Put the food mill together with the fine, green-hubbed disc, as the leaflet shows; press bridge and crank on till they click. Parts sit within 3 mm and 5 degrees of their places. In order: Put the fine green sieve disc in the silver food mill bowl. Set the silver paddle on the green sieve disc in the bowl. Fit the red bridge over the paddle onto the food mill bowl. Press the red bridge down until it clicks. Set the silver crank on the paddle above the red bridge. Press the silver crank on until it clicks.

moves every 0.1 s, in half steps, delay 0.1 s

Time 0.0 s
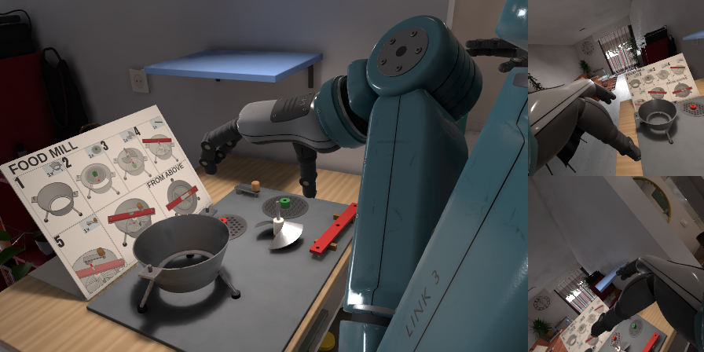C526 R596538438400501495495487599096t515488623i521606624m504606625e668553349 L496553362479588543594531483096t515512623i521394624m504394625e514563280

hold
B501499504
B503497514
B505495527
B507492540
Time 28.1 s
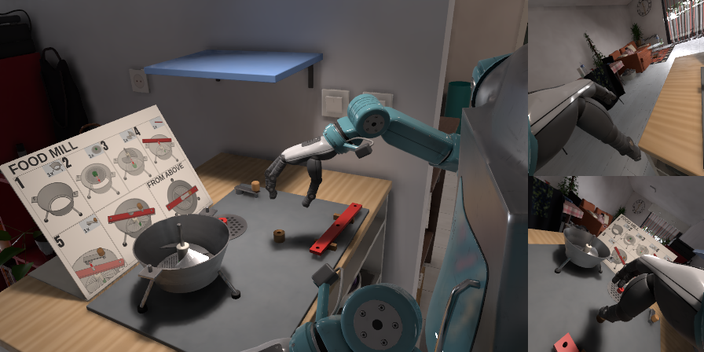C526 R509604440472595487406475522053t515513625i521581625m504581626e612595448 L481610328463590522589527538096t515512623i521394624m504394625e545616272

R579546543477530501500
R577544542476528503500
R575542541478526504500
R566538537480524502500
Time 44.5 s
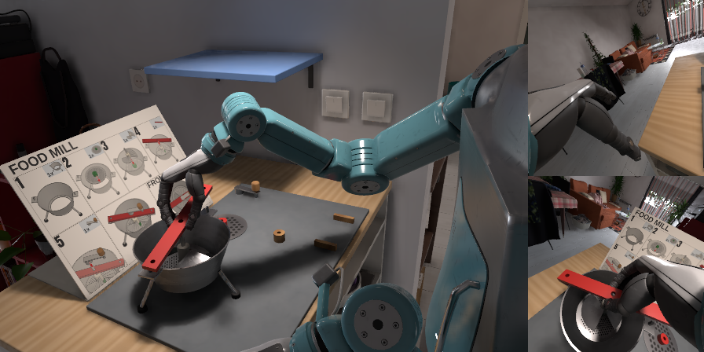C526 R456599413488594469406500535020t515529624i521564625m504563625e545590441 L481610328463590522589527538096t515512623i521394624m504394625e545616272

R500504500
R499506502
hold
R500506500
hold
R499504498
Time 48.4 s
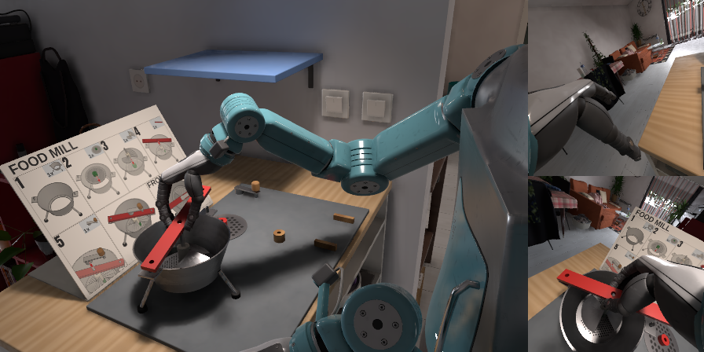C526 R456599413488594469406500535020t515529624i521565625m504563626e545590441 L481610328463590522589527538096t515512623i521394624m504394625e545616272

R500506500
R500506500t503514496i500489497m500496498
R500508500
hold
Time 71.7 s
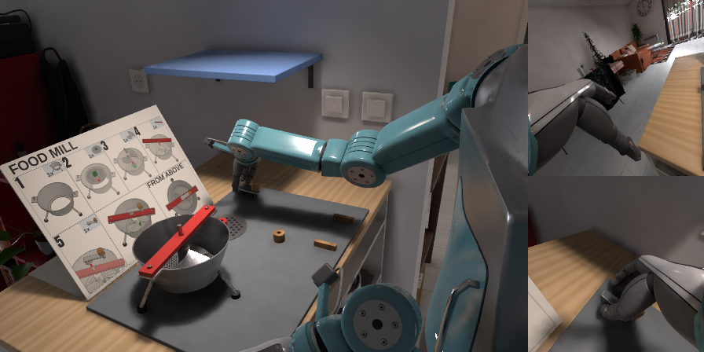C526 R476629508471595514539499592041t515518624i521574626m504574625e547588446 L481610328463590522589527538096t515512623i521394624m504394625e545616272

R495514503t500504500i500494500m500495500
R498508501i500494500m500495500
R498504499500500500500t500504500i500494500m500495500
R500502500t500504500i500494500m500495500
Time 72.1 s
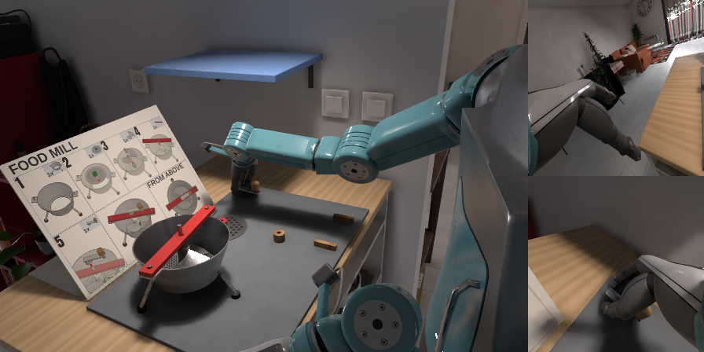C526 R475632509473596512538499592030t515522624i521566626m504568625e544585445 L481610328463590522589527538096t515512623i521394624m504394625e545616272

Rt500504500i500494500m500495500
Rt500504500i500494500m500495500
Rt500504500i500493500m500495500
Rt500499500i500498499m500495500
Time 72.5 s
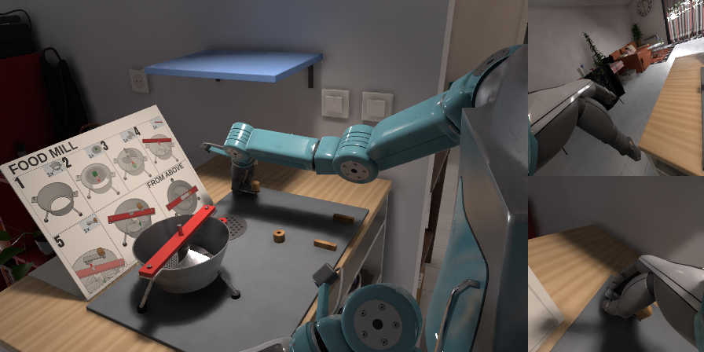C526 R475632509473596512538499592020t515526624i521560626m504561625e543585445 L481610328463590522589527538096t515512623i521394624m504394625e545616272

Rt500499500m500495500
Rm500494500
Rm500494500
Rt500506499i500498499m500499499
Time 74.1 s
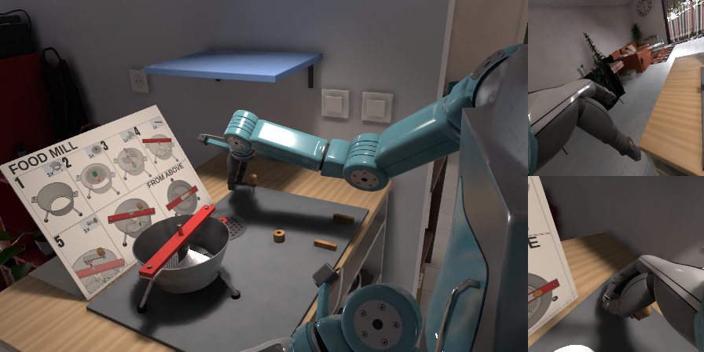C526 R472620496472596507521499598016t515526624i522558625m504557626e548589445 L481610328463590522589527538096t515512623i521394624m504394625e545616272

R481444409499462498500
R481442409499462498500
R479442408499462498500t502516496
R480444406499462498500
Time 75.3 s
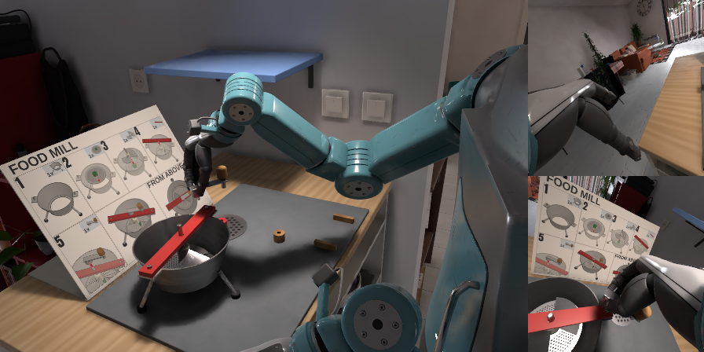C526 R460593434479597486443500582016t515526624i521558625m504556625e542590438 L481610328463590522589527538096t515512623i521394624m504394625e544617272

R481498411500468500500t501512497
R484500426500474500500
R488500448498482499500
R493500467498488499500
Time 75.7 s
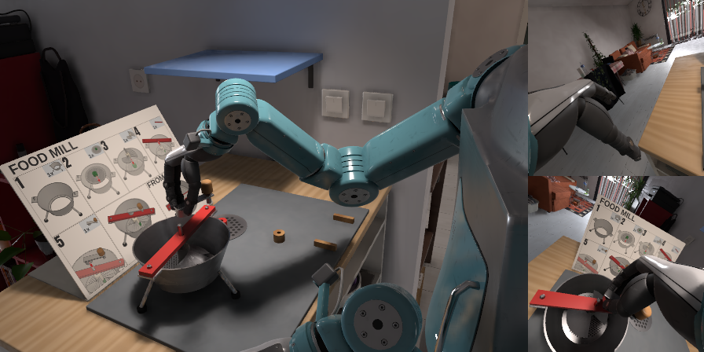C526 R456593416483597482427499568016t515526624i521558625m504556625e537590431 L481610328463590522589527538096t515512623i521394624m504394625e544617272

hold
R499500496
R500500500500500500500
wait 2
R499504504500502500500
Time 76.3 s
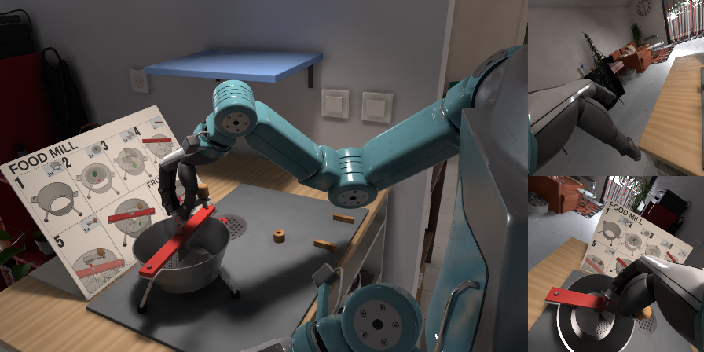C526 R456593413484597481424500565016t515526624i521558625m504556625e536590429 L481610328463590522589527538096t515512623i521394624m504394625e544617272

R499508504501504502500
R498510506501506504500
R499510504
R499512504499504502500
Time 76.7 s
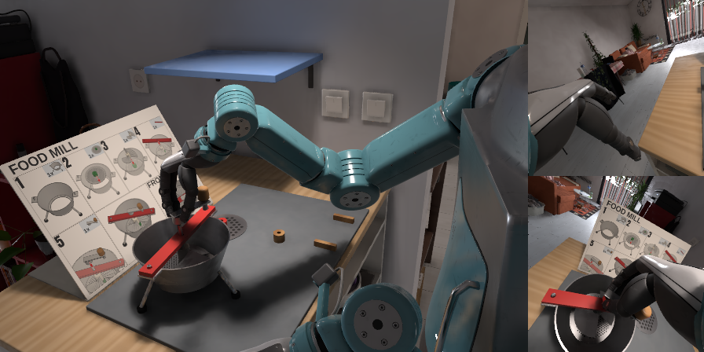C526 R455594414482597482426498567016t515526624i521558625m504556625e537591429 L481610328463590522589527538096t515512623i521394624m504394625e544617272

R499512502
R500512500500502500500
R500512500e505500506
R500512500
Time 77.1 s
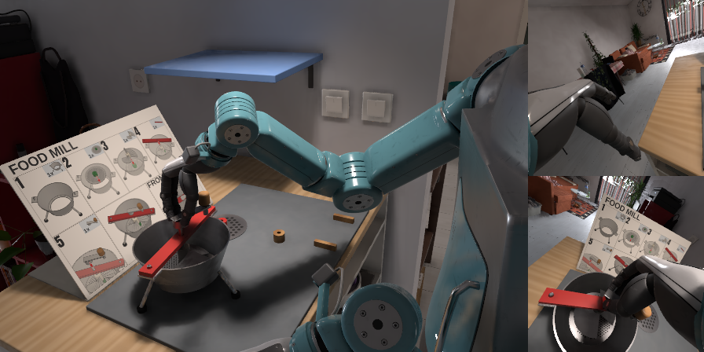C526 R455597414481596482427498568016t515526624i521558625m504556625e538592429 L481610328463590522589527538096t515512623i521394624m504394625e544617272

R499510502
R500508500
R500506500m500497499
hold
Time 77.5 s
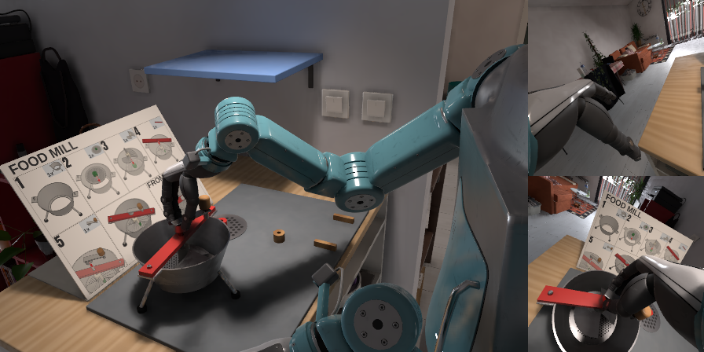C526 R455599414481596482427498569016t515526624i521558625m504556625e539593430 L481610328463590522589527538096t515512623i521394624m504394625e545616272

hold
Rt501510498i499492497
Rt501504499i500497499m500499499
Rt500499500i500501500m500501500
R500498500t500499500
R500496500t500499500i500502500m500502500
R501492498t500498500i500502500m500503500
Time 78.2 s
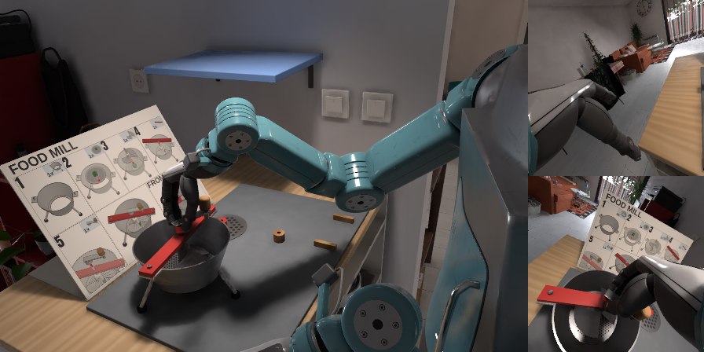C526 R455599414481597482427498569019t515524625i521559626m504557626e539593430 L481610328463590522589527538096t515512623i521394624m504394625e545616272

R501484498t500496500i500505500m500505500
R500476500t500493500i500511500m500513500
R494478507t500496500
R486486512t500500499
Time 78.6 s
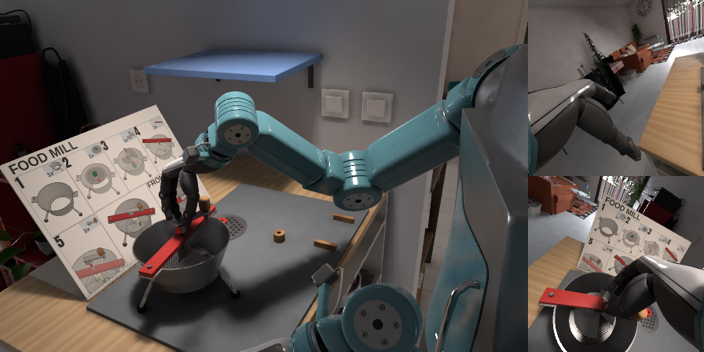C526 R455596414481596482427498569028t515521624i521564626m503563626e538592430 L481610328463590522589527538096t515512623i521394624m504394625e545616272

R480496517t500503500
R480504517t500503500m501501500
R488512513
R496516505
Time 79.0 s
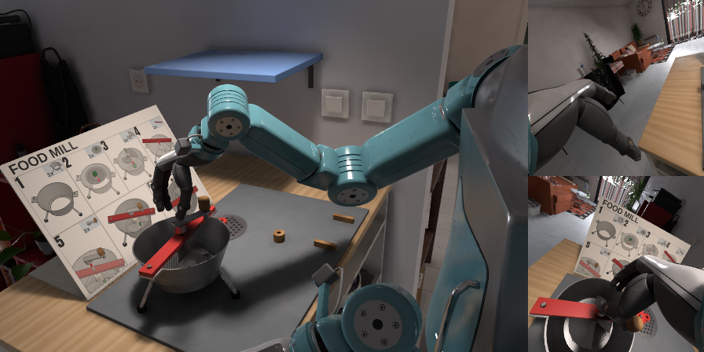C526 R451595418481596482427498568035t515521624i521571626m504571626e536589430 L481610328463590522589527538096t515512623i521394624m504394625e545616272

R499516502
R500518500
R500524500
R500530500
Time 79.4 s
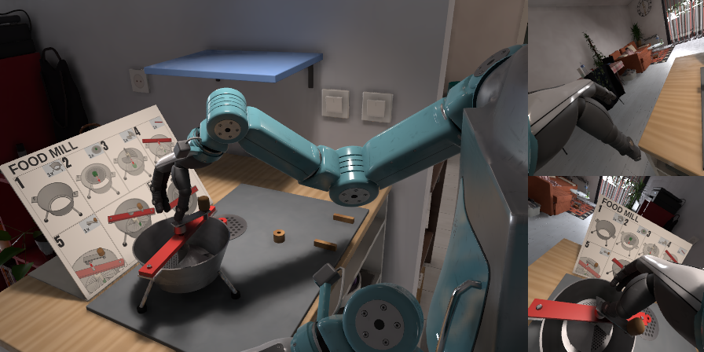C526 R451596418480596482427498568034t516522624i521571626m504572626e537590430 L481610328463590522589527538096t515512623i521394624m504394625e545616272

R498534499
R498540499
Rt498500501
R498540499
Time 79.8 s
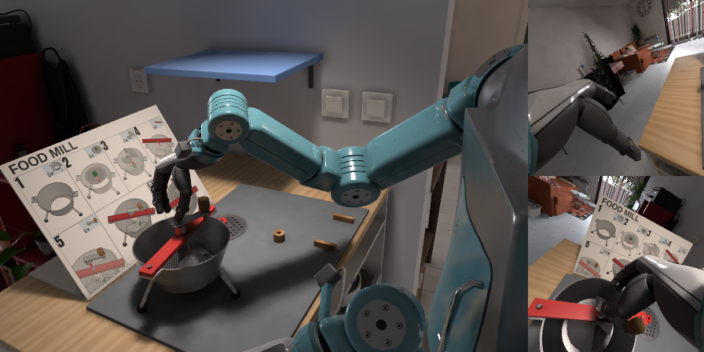C526 R451596418480596481427498568034t516522624i521571626m504572626e537590430 L481610328463590522589527538096t515512623i521394624m504394625e545616272

hold
hold
R497520503t497492502i500507500m500506500
R498504508t497486501i500511500m500511500
R500494521t496484501
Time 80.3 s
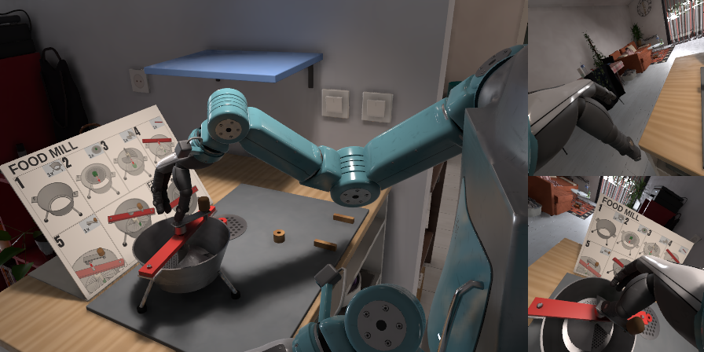C526 R451596418481596481427499568035t517523624i521572626m504573626e537590430 L481610328463590522589527538096t515512623i521394624m504394625e545616272

R506488535t496486500
R508486548t498493499
R507490552t501502499
R510496545
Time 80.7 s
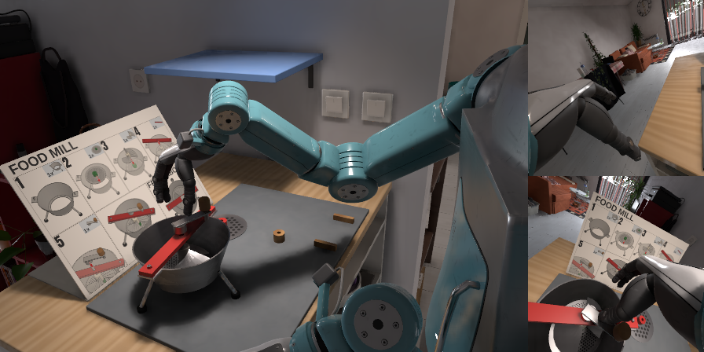C526 R452594425481597482427499568061t513506625i521582626m504582626e538589434 L481610328463590522589527538096t515512623i521394624m504394625e544617272

R517498532t502504500
R529498509
R538500484e522512511
R537500467
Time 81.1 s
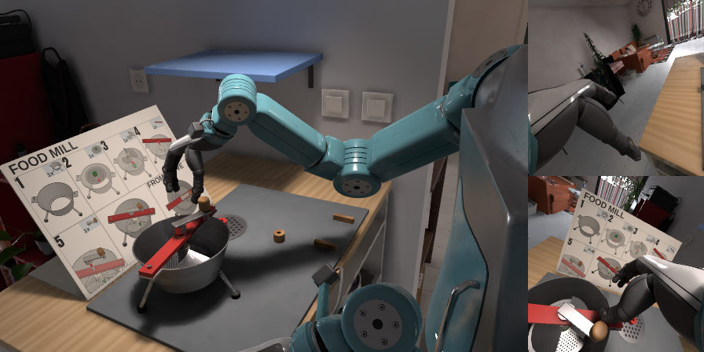C526 R457593431481596482427498568057t515511624i521582626m504583626e543590438 L481610328463590522589527538096t515512623i521394624m504394625e545616272

R532500457
R521500450
R510500447
R498502445
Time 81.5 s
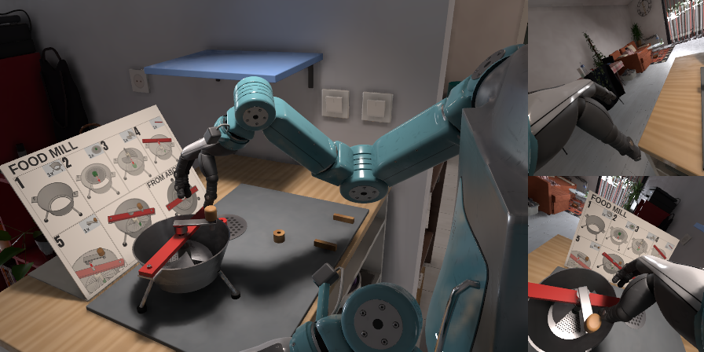C526 R462593423480596482427498569056t515511625i521582626m504583626e544592436 L481610328463590522589527538096t515512623i521394624m504394625e545616272

R489502447
R477500451
R467500457
R460500465e469478484
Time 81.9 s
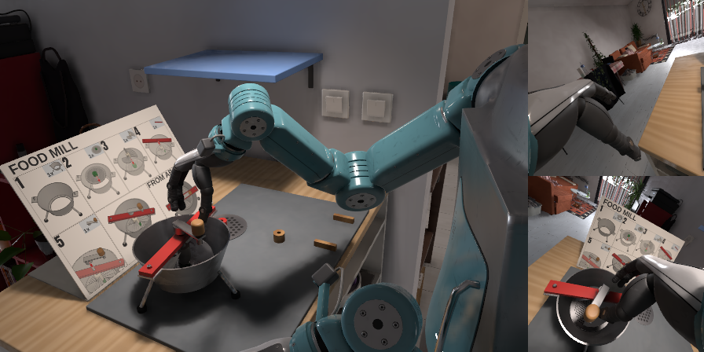C526 R459593411481597482427498569056t515511625i521582626m504583626e537592428 L481610328463590522589527538096t515512623i521394624m504394625e545616272

R456500472e471470498
R459500484e475468507
R467500492e481472509
R478500498e489482507
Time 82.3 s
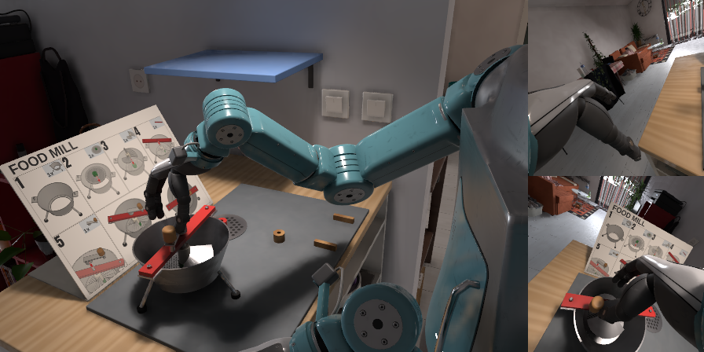C526 R451593406481597482427498569056t515511625i521582626m504583626e533587428 L481610328463590522589527538096t515512623i521394624m504394625e545616272

R488500498
R496500501
R498500499
hold
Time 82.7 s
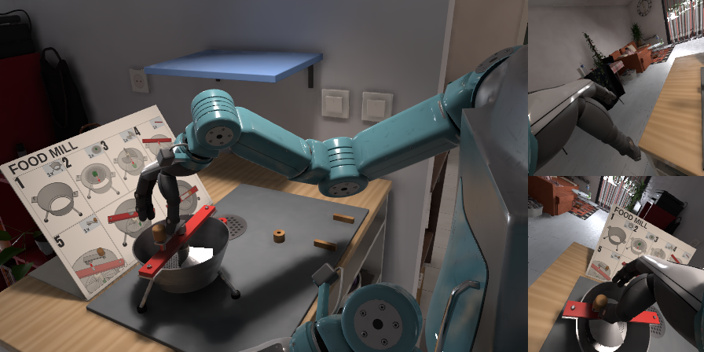C526 R448593406481597482427498569056t515511625i521582626m504583626e531584429 L481610328463590522589527538096t515512623i521394624m504394625e544617272

hold
R500480500t500497500i500503500m500503500
R502460501499500502500t500492500i500509500m500509500
R510446501500502506500t500486500i500514500m500514500
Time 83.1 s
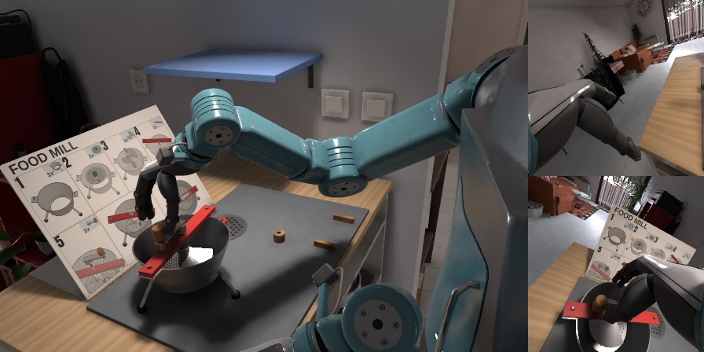C526 R448592406481596482427498569057t515511625i521582626m504583626e530583429 L481610328463590522589527538096t515512623i521394624m504394625e545617272

R520444502499502510500t500486500i500514500m500514500
R539446501498502514500
R558454503499502518500
R575472502498504520500
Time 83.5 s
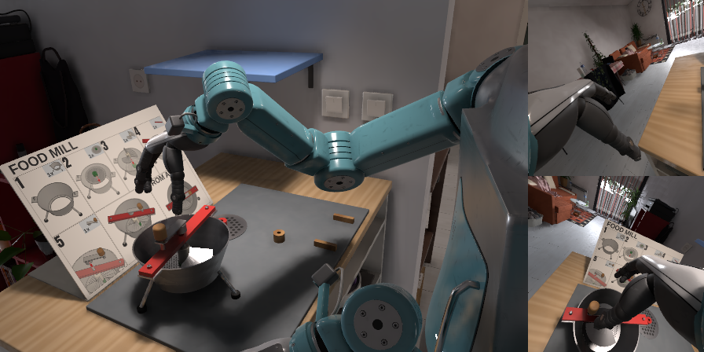C526 R452580406474595481428494569088t515495625i522599626m504598626e530582430 L481610328463590522589527538096t515512623i521394624m504394625e545617272

R585486501496504520500
R581498501497504518500e552534528
R567506499498502514500e548530527
R548508500499502510500
